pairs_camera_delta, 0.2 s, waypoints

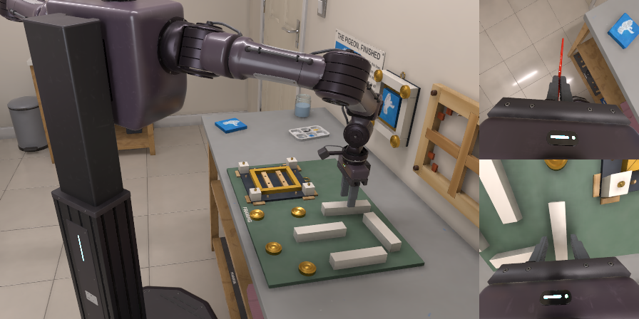R 310 109 1203, -1 88 48, -12 -47 87, 46. L -371 -266 1604, 15 62 77, 92 19 -34, 3. Base. Camera 725, 1 -88 -47

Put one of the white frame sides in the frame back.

R: position x=+0 y=+0 z=+1 rotation rx=+0.0 ry=+0.1 rz=-0.1 | L: position x=+0 y=+0 z=+0 rotation rx=+0.0 ry=+0.0 rz=-0.1 grip=-3
